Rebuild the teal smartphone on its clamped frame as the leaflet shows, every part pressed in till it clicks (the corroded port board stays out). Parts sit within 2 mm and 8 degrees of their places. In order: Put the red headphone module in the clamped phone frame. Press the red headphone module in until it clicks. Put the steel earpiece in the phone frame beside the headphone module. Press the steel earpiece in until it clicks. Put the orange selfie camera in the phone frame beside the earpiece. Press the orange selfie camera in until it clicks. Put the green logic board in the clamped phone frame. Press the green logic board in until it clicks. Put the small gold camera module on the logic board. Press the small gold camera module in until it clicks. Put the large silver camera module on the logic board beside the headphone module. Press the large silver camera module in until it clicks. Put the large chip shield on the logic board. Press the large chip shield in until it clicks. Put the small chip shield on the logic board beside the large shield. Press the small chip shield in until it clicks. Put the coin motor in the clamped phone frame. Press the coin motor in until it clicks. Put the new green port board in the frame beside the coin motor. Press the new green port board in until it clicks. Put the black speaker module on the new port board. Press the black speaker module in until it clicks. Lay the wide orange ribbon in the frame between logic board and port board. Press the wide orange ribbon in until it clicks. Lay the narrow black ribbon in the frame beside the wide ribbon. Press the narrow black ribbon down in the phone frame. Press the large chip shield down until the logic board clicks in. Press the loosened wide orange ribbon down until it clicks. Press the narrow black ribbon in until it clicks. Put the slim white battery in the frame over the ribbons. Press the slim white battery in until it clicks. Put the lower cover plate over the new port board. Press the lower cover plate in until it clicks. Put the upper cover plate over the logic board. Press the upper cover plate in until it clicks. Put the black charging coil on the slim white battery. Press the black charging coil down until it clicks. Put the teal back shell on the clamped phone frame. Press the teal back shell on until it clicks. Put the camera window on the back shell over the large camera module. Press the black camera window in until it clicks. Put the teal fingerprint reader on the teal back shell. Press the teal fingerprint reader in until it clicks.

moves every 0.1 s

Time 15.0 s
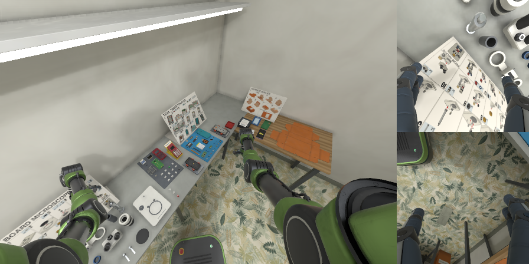C547 R580713377500600500487500599126t500425646i512574647m488574647e564629313 L339713312500600500513500401126t500575645i512426647m488426647e399636273

R501499498 L501499499
hold
hold
R500499499
hold
R500499499
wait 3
R502499500501500500500 L504500500500501500500t500499500i500501500m500501500
R507497506506501500500 L519505509501507500500t500491500i500509500m500509500
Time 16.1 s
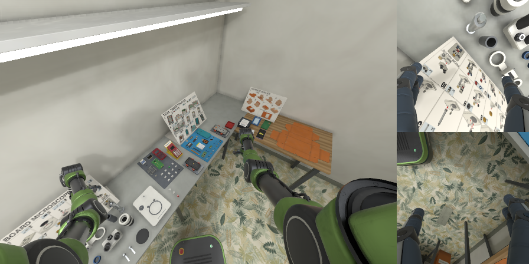C547 R580713377500600500487500599126t500425646i512574647m488574647e564629314 L339713312500600500513500401126t500575645i512426647m488426647e399636273

R515494515513502500500 L541512519501515500500t500488500i500512500m500512500
R526487525523504499500 L572520528502525500500t500489500i500511500m500511500
R536479532531505498500 L597524531502533500500t500489500i500511500m500511500
R542467533536506496500 L613524523502539500500t500489500i500511500m500511500
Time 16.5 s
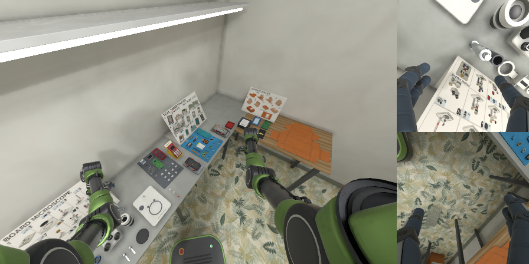C547 R587709385502598522491478597126t500425646i512574647m488574647e566634307 L359719320500600501488501401104t500561646i512440647m488440647e414644271

R544457529537506495500 L617520512502541500500t500489500i500511500m500511500
R544446521537506494500 L614515499502542499500t500498501i500511500m500511500
R542437514537506493500 L608510486502542499500t500506500i500511496m500511496
R539427504537505491500 L600505473501542499500i500511492m500511492
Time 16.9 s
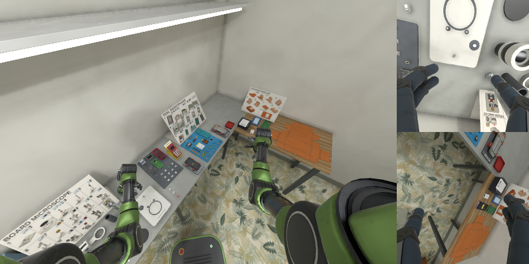C547 R601693395511579560495440580126t500425646i512574647m488574647e567643293 L397725322501600502442502418087t500558646i512454646m488454646e435654255

R536418495537505490500 L593499463501542499500i500513486m500513486
R532410484537505489500 L583492453500541499500i500512487m500512487
R529403475537506489500 L573486446500541499500t500496500i500502499m500502499
R523397465537506488500 L561480440500541500500t500480501i500505502m500505502
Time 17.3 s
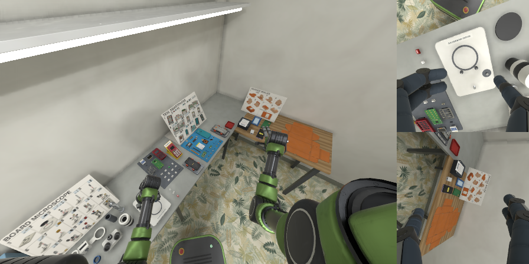C547 R614663393523545586489413548126t500425646i512574647m488574647e565650278 L427723309502600502411502455075t500560646i512468633m488468633e442656230

R518392455536505486500 L551474436500542500500t500494500i500503498m500503498
R510388445535505485500 L539468435500542500500t500491500i500502495m500502495
R503388438534505484500 L528464437499541501500t500491492
R497404442529505486500 L517466448499534501500t500490493i500501498m500501498
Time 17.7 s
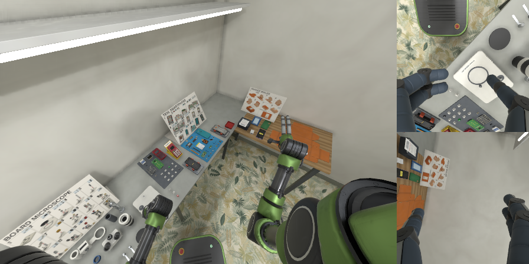C546 R619625377532503595476404511126t500425646i512574647m488574647e560655264 L443714287501600501400500503059t500546645i512470631m488470631e432651205

R494426452522504489500 L509472461499526501500t500488486
R495456470513502494500 L504483478500515500500t500488489
Lt500491497i500504499m500504499
R500495497503500499500 Lt500486497i500511496m500511496
